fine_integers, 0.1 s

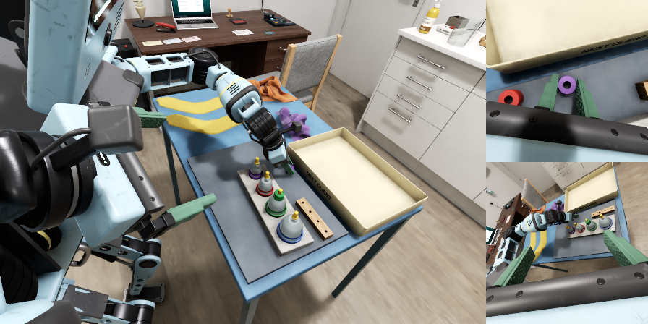R 317 -166 420, 58 64 -50, 49 -77 -41, 110. L 617 186 31, 56 -7 -83, -12 -99 0, 27. Base. Camera 356 -393 638, 12 70 -70, 99 -11 7
31691,-16647,41966,-22585,-3871,-10450,11000,61695,18566,3147,29667,-1811,9121,2698,0,0,0

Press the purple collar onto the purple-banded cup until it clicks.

31683,-16647,41972,-22585,-3872,-10453,11000,60996,18445,5549,29641,-1875,9133,20,4,-1,0
